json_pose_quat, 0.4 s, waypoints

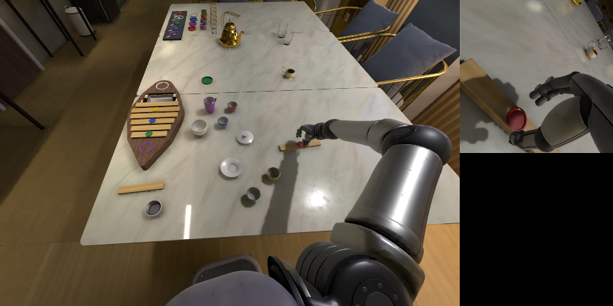R 531 -467 43, 0 0 -100, 100 -8 0, 48, tips 12 9 105, 20 70 106, 6 69 106, -8 34 55. Base. Head -15 55. Camera 121 -21 675, 55 -15 -82, -26 -97 0
{"arm": {"position": [0.531, -0.467, 0.043], "rotation": [0.000, 0.735, 0.678, 0.000], "gripper": 0.048, "thumb": [0.012, 0.009, 0.105], "index": [0.020, 0.070, 0.106], "middle": [0.006, 0.069, 0.106], "ring": [-0.008, 0.034, 0.055]}, "base": [0.000, 0.000, 0.000], "head": [-0.262, 0.958]}

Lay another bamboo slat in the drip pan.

{"arm": {"position": [0.532, -0.467, 0.017], "middle": [0.006, 0.070, 0.106]}}
